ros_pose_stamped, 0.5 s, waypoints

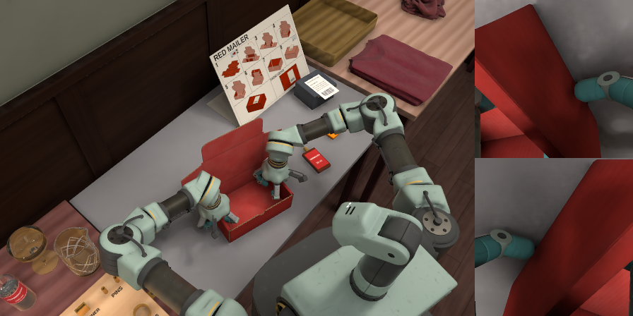R 491 -153 17, 0 4 -100, -3 100 4, 34, tips 0 -28 133, 19 12 131, -21 13 132. L 483 54 29, 4 -20 -98, -3 98 -21, 30, tips 0 29 132, 17 -11 132, -17 -11 132. Base. Camera -65 337 1185, 50 -32 -81, -54 -84 0
right_pose: {position: {x: 0.4913, y: -0.1526, z: 0.0172}, orientation: {x: -0.016, y: 1.000, z: 0.018, w: 0.002}}
right_gripper: {position: 0.0337}
right_thumb: {thumb_x: 0.0000, thumb_y: -0.0279, thumb_z: 0.1331}
right_index: {index_x: 0.0186, index_y: 0.0116, index_z: 0.1314}
right_middle: {middle_x: -0.0212, middle_y: 0.0126, middle_z: 0.1315}
left_pose: {position: {x: 0.4833, y: 0.0538, z: 0.0293}, orientation: {x: -0.016, y: 0.994, z: -0.103, w: 0.020}}
left_gripper: {position: 0.0300}
left_thumb: {thumb_x: 0.0000, thumb_y: 0.0290, thumb_z: 0.1319}
left_index: {index_x: 0.0167, index_y: -0.0107, index_z: 0.1319}
left_middle: {middle_x: -0.0171, middle_y: -0.0107, middle_z: 0.1323}
base: {forward: 0.0000, left: 0.0000, turn_left: 0.000}

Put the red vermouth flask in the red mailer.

right_pose: {position: {x: 0.4805, y: -0.1625, z: 0.1097}, orientation: {x: -0.016, y: 0.999, z: 0.028, w: 0.003}}
right_gripper: {position: 0.0429}
right_thumb: {thumb_x: 0.0000, thumb_y: -0.0302, thumb_z: 0.1327}
right_index: {index_x: 0.0255, index_y: 0.0150, index_z: 0.1325}
right_middle: {middle_x: -0.0256, middle_y: 0.0150, middle_z: 0.1323}
left_pose: {position: {x: 0.4711, y: 0.0621, z: 0.1117}, orientation: {x: -0.017, y: 1.000, z: -0.023, w: 0.005}}
left_gripper: {position: 0.0446}
left_thumb: {thumb_x: 0.0000, thumb_y: 0.0299, thumb_z: 0.1327}
left_index: {index_x: 0.0260, index_y: -0.0148, index_z: 0.1321}
left_middle: {middle_x: -0.0260, middle_y: -0.0152, middle_z: 0.1324}
base: {forward: -0.0001, left: 0.0001, turn_left: 0.000}
